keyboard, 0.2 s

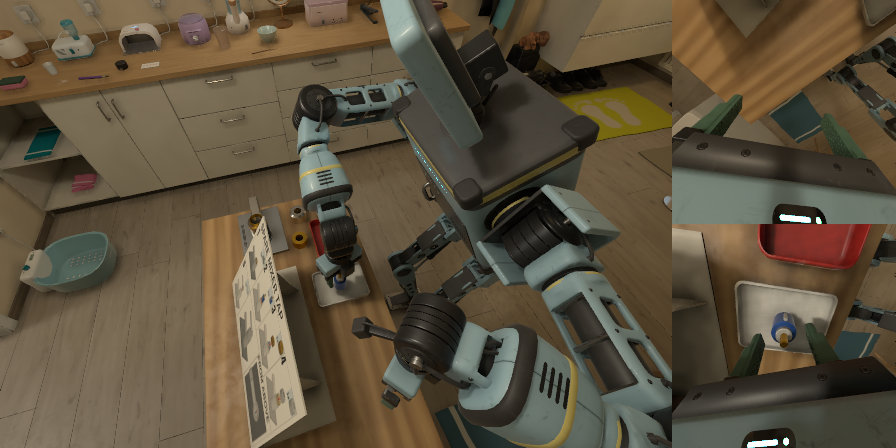R -12 765 396, 0 100 1, 80 -1 60, 58. L 103 586 120, 0 100 0, 57 0 82, 110. Base. Camera 825, -2 80 60, 100 3 0

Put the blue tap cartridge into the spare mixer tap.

R> f12
